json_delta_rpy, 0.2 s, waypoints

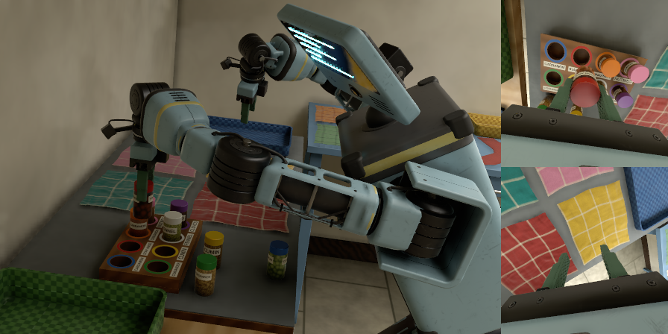R 449 -461 230, 2 -35 -94, -18 -92 34, 54. L 620 41 167, 1 0 -100, -1 -100 0, 41. Base. Camera 328 1273 720, 5 -93 -35, -99 -9 11

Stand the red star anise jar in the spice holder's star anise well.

{"right": {"position": {"x": -0.1, "y": -0.2, "z": 0.4}, "rotation": {"roll": 0.5, "pitch": -0.3, "yaw": 0.0}}, "left": {"position": {"x": 18.6, "y": 13.3, "z": -59.0}, "rotation": {"roll": 0.6, "pitch": -0.3, "yaw": -0.2}, "grip": 0.33}, "base": {"forward": 0.6, "left": 0.7, "turn_left": 0.0}}
